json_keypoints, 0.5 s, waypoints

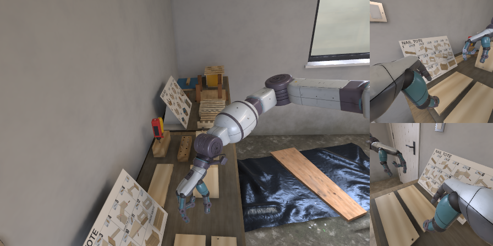R 684 -128 989, -18 32 -93, 85 52 2, 39, tips 22 17 154, 22 97 155, 8 55 92. L 691 172 978, -3 -55 -84, -90 38 -22, 35, tips 22 -19 153, 22 -96 154, 8 -54 92. Base. Camera 594 457 1704, 14 -86 -49, -99 -11 -9
{"right": {"points": [706.0, -166.4, 1100.8, 659.4, -143.2, 988.7, 709.5, -112.3, 989.8], "thumb": [21.8, 16.6, 153.7], "index": [21.8, 97.0, 154.7], "middle": [8.3, 54.5, 91.8]}, "left": {"points": [695.0, 238.2, 1078.3, 666.5, 182.9, 972.0, 716.1, 161.9, 983.9], "thumb": [21.6, -19.3, 153.1], "index": [21.8, -95.5, 154.5], "middle": [8.1, -54.3, 92.1]}, "base": [0.0, 0.0, 0.000]}

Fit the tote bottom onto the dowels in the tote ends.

{"right": {"points": [716.7, -195.6, 1052.6, 681.0, -149.1, 943.9, 738.9, -142.3, 943.4], "thumb": [21.8, 16.9, 153.6], "index": [21.8, 98.5, 154.7], "middle": [8.3, 54.5, 93.5]}, "left": {"points": [718.5, 249.1, 1022.9, 688.9, 181.6, 923.8, 747.0, 179.5, 925.0], "thumb": [21.7, -17.8, 153.0], "index": [21.8, -98.3, 154.4], "middle": [8.1, -54.9, 93.0]}, "base": [0.1, -0.2, 0.000]}
